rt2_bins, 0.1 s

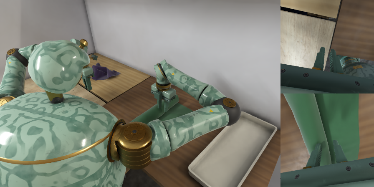R 463 -239 62, 1 0 -100, -46 -89 -1, 31. L 432 150 141, 0 0 -100, -46 -89 0, 14. Base. Camera -180 -376 631, 75 29 -59, 32 -94 -6

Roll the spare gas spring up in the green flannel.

0 133 139 131 128 128 128 184 128 128 128 128 128 128 221 128 128 128
